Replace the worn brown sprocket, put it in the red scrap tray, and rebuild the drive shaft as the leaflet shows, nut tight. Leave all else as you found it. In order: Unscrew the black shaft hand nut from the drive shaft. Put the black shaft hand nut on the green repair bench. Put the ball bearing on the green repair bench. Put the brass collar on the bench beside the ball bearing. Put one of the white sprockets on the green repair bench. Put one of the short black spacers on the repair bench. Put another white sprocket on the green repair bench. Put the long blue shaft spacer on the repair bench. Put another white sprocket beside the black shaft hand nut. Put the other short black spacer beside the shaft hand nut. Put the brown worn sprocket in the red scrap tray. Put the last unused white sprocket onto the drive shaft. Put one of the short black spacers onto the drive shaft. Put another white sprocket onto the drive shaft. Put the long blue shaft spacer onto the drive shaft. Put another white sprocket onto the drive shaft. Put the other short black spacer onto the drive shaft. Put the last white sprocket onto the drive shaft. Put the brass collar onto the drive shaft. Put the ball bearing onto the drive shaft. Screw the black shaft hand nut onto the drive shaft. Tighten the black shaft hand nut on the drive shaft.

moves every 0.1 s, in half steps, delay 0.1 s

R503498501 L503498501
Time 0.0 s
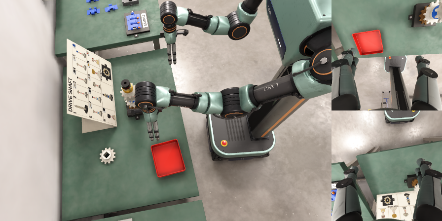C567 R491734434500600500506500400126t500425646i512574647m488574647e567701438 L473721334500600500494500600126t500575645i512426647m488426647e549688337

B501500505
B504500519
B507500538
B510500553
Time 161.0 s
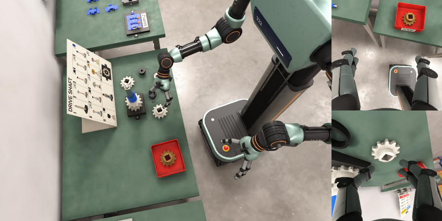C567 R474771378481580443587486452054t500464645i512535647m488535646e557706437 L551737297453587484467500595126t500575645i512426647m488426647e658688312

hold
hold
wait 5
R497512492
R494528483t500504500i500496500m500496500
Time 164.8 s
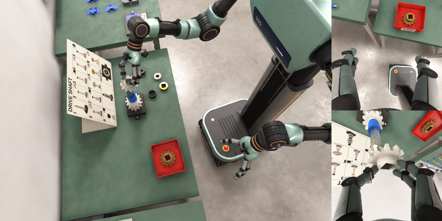C567 R442714381468580449573486433035t500473645i512530647m488521645e532697435 L551737297453587484467500595126t500575645i512426647m488426647e658688312

R483500506
hold
hold
hold
hold
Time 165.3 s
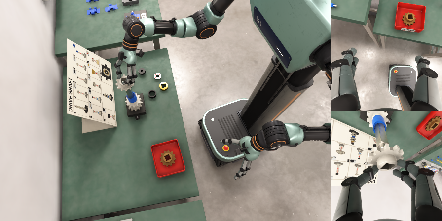C567 R438715382467580450572486432035t500473645i512530647m488521645e528695435 L551737297453587484467500595126t500575645i512426647m488426647e658688312

R502506503499502498500
R500516504
R500528504
R499532503
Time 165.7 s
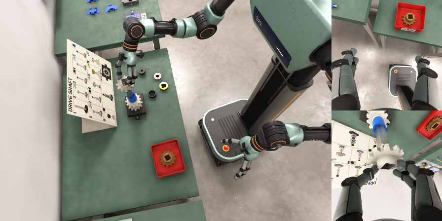C567 R438717382467580449571485431035t500473645i512530647m488521645e529695436 L551737297453587484467500595126t500575645i512426647m488426647e658688312

R501534502
R503528501
R503522501
R503518501
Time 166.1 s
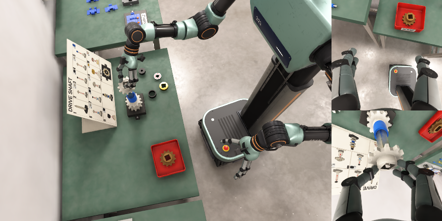C567 R438724382468580449571485431035t500473645i512530647m488521645e530696436 L551737297453587484467500595126t500575645i512426647m488426647e658688312

R501528502
R501542502
R501560502
R501568502
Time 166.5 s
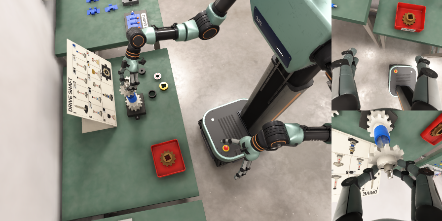C567 R438732382468580449571485431035t500473645i512530647m488521645e532697436 L551737297453587484467500595126t500575645i512426647m488426647e658688312

R503562501
R503546501
R501530502
R501516502
